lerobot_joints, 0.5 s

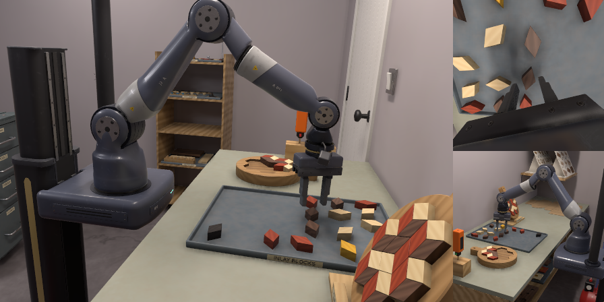R joints 0 48 73 0 59 68, 584 0 55, 0 1 -100, -93 -36 0, 44. Torso joints 515. Base. Camera 513 -855 404, -17 95 -27, 98 19 4
{"j1.pos": 0.2, "j2.pos": 47.8, "j3.pos": 72.9, "j4.pos": 0.4, "j5.pos": 59.2, "j6.pos": 68.3, "grip.pos": 40, "t1.pos": 514.7, "forward.pos": 0.0, "left.pos": 0.0, "turn_left.pos": 0.0}

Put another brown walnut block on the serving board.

{"j1.pos": 0.3, "j2.pos": 50.1, "j3.pos": 73.5, "j4.pos": 0.4, "j5.pos": 56.5, "j6.pos": 67.7, "grip.pos": 40, "t1.pos": 514.7, "forward.pos": 0.2, "left.pos": -0.1, "turn_left.pos": 0.0}
